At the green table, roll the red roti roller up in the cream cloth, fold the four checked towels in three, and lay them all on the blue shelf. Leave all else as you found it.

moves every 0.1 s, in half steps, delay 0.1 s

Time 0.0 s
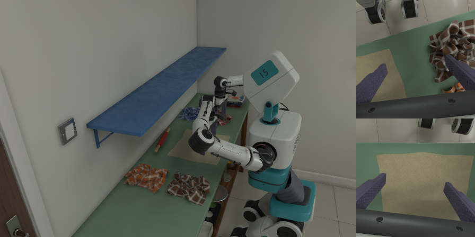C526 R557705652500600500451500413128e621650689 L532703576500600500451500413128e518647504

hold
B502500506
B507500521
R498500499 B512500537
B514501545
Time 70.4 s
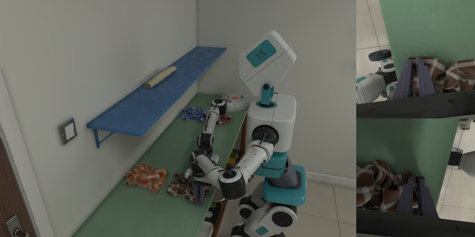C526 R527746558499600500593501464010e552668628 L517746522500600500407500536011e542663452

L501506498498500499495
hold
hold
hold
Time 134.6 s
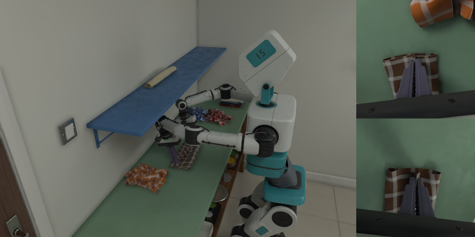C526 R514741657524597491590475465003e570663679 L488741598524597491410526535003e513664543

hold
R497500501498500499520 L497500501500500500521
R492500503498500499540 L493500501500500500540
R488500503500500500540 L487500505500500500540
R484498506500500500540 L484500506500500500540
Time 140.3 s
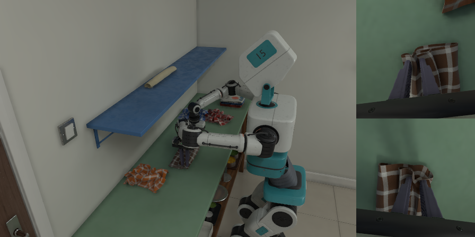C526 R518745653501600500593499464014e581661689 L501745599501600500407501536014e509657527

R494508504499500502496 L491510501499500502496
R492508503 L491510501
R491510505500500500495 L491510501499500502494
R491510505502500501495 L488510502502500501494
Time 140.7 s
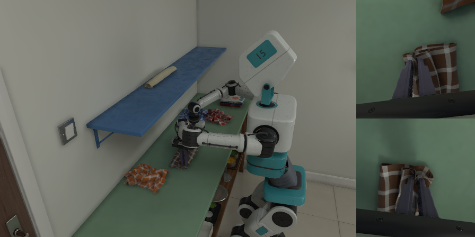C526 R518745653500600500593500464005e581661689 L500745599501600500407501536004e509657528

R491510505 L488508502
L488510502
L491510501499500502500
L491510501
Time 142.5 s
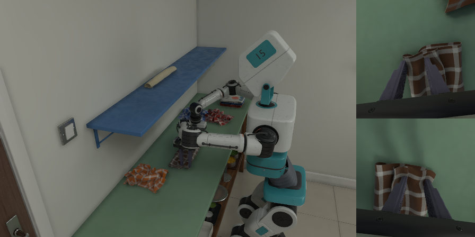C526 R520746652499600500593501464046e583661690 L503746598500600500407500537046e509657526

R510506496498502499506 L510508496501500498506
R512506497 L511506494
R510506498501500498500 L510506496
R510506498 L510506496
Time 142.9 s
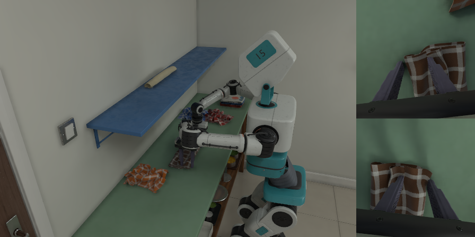C526 R522746652499600500593501464052e584661691 L504746597499600501407499537053e509657525

R508504497 L510506496
R507496499 L508498497
R505486498 L505486498
R505470498 L505470498
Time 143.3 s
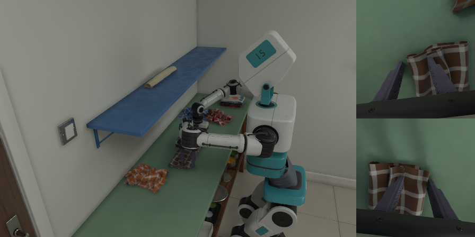C526 R523745651500600501593500464052e584661692 L506745597500600501407499537053e509656524

R508460497 L508460497
R505472498 L505474498e502480501
L503492499
hold
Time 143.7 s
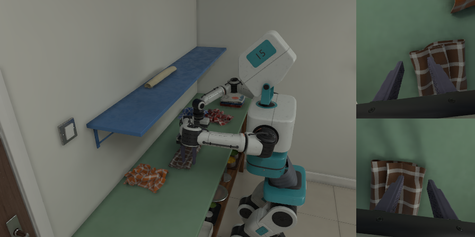C526 R524739651500600500593500464052e586658692 L507739596500600501407500537053e509653523

hold
R506504485500500504490 L500504504500498504490
R512508472501500507484 L501508509501498507484
R504514469503500508500 L502514512502500510500
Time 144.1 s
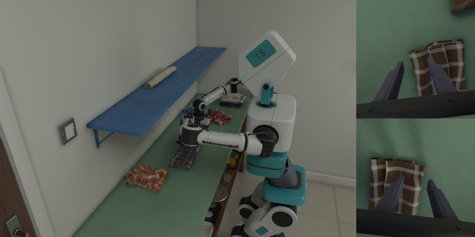C526 R525739649498600501593502464052e586658692 L507739597498600501407498536053e509652524

R496518474503500508500e487498490 L501518509502500510500
R495524485502500505500 L502524505502500505500
R497526497500500504500 L501528503501500503500
R500522500 L500522500501500503500
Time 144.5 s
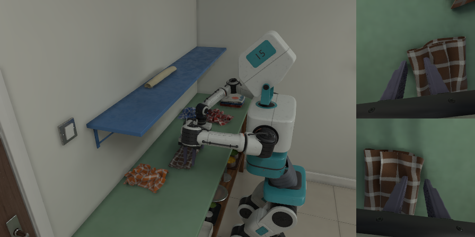C526 R525744644493600503593507464036e584659691 L507744598493600502407493536037e509653525

R500514500 L500514500
R500506500
R500504500500500500496 L500504500500500500496
R497504501 L498504499
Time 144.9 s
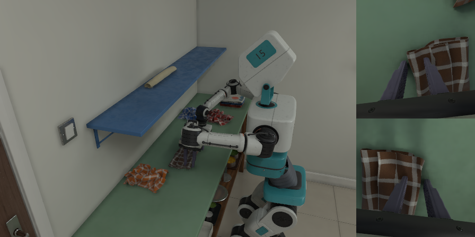C526 R525746644492600503593508464036e584660691 L507746598492600503407492536037e509655526

R496504500501500503492 L496504500500500500492
R495504502 L493504501501500503500
R495504502501500503495 L495504502500500504495
R494504504500500504500 L492504503502500505500
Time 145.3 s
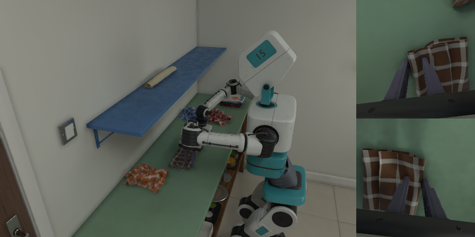C526 R524746645491600503593510464024e584660691 L507746599491600503407490536024e509655525

R495504502500498504496 L493504501503500503495
R495504502502500505500 L492504503502500505500
R495506502503500503494 L492504503500500504496
R494506504502500505500 L492504503502500505500
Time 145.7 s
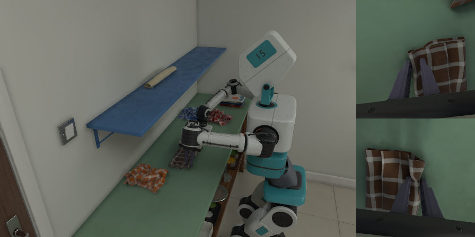C526 R523746645487599505592514464016e584660692 L506746599488599504408487536016e509654525

R496506505500500504496 L490504502503500508495
R494506504502500505500 L488504503503500508500
R495506502502500505494 L490504502501500507494
R494504504500500504494 L490504502502498505494
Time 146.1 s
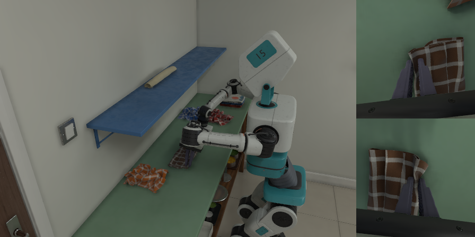C526 R522746645483598507592518465006e585660692 L505746599484599506408483536007e509654525

R494506504 L490504502
R495506502500500500500
L496502500
R497504501500500500490
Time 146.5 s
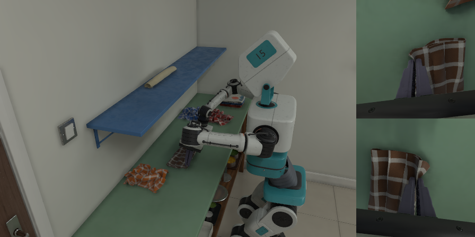C526 R522745646482598506592519465005e585660692 L504746600482598507408481535004e509654525

hold
hold
hold
hold
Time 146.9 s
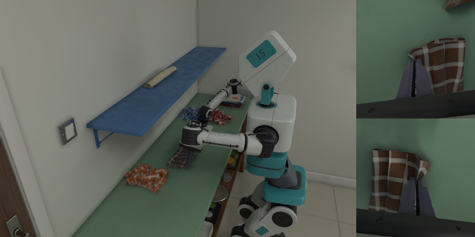C526 R521745646482598507592519465004e585660692 L504746600482598507408481535004e509654525

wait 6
R496492500501500503500 L493488501500502504500e502486501
R493478501504500506500 L488474502503502508500e502476494
R491466501505500509500 L490462504504500510495
R490456502505500513500 L491456505505500513500
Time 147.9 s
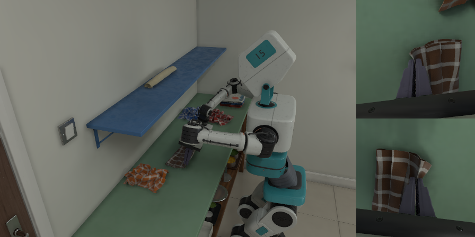C526 R521742646479597508591523465004e586659692 L502742600479597508409477535003e509651524

R492450503506500518500 L491448505506500518500
R495446502507500518500 L495444502507500518500
R495444502507500518500 L496444500507500518500
R495446502507500518500 L496446500506500518500
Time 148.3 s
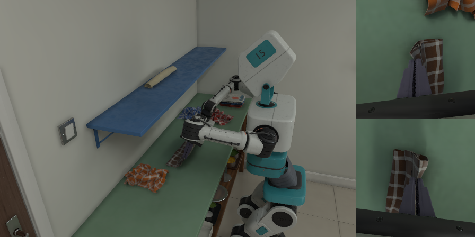C526 R519731646467593513587536467004e589655694 L501731601466593513413464534003e510645522

R499446502507500518500e514474504 L499448502506500518500e510462496
R503446499506500516500e514472504 L502448501506500518500
R509448495505500513500e514476504 L508448497505500515500
R515452495505500513500 L516450494505500513500
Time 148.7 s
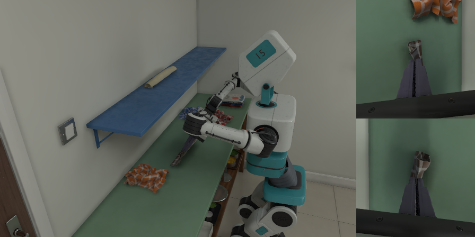C526 R519719646455588517582548469004e592649695 L501719601454587517419451532003e512637520

R518456494505500513500 L518456493503500512500
R520462493505500509500 L518462493502500510500
R516472494502500505500 L516472494501500507500
R512480497500502504500 L513482495
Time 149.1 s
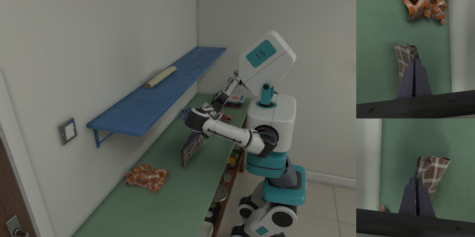C526 R523710645448583520578556471004e595646696 L505710599448583520423444530003e515631519

L507490499501500503500
R503498499502500501500
hold
hold
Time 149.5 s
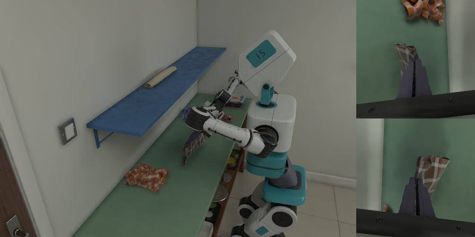C526 R524708645447582521577557470004e596645696 L506708599446582521424442530003e515630519

hold
hold
hold
hold
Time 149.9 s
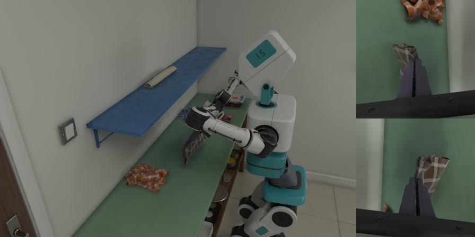C526 R524708644447582521577557470004e596645696 L506708599446582521424443530003e515630519

hold
hold
hold
hold
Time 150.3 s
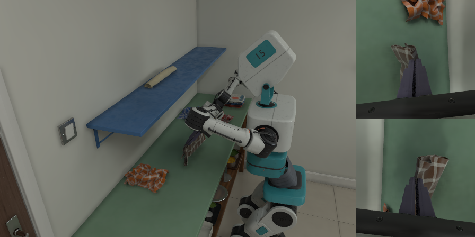C526 R524708644447582521577557470004e596645696 L506708599446582521424443530003e515630519

hold
hold
hold
hold
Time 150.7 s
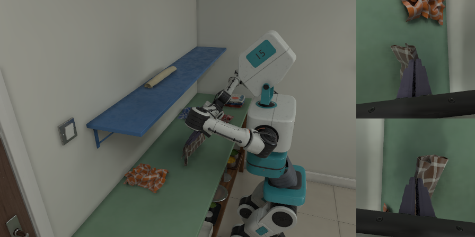C526 R524708644447582521577557470004e596645696 L506708599446582521424443530003e515630519

hold
hold
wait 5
R506482496499500502500 L506482496502500501500
R511464494501500503500 L512464492501500503500
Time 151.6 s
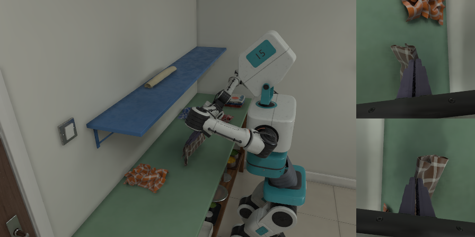C526 R524708644447582521577557470004e596645696 L506708599446582521424443530003e515630519

R515446489502500505500 L517448490502498505500
R518438488502500505500 L520438489502498505500e521462487
R518430488502500505500e514460493 L521430487502500505500
R516426487502500505500e515458491 L518426488502500505500
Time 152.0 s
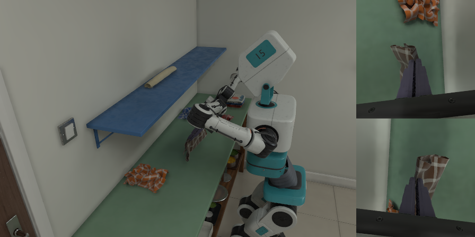C526 R527698642444580521575560471004e598640696 L510698597444580522425440529003e518624516

R512424488501500507500e513462490 L514426488502500505500
R508426491503500508500e511464489 L508426491501500507500
R503424493503500508500 L503426493501500507500
R499424493504500506500 L499424493501498507500
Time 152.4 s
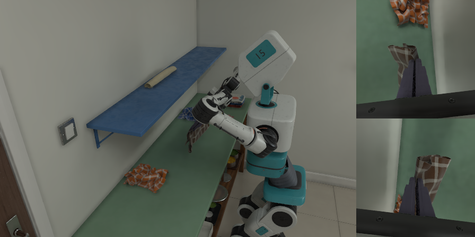C526 R530681640440577523572564472004e601631693 L513681594441577523428436528003e523617510

R497422492504500506500 L498422495503498508500
R499422493503500508500 L499422493503500508500
R498422495502500510500 L497422492503500508500e524478480
R497422492502500510500 L496422494503500508500e526478480
